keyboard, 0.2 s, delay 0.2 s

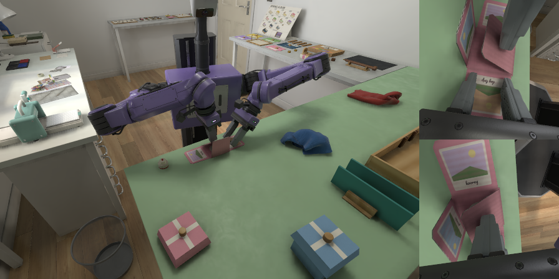R 7 474 622, 18 98 10, -47 0 88, 0. L 76 500 643, -54 79 -30, -48 0 88, 40. Base. Camera 519, -1 61 79, 100 1 0

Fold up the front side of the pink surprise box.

R> d1 f4 s1
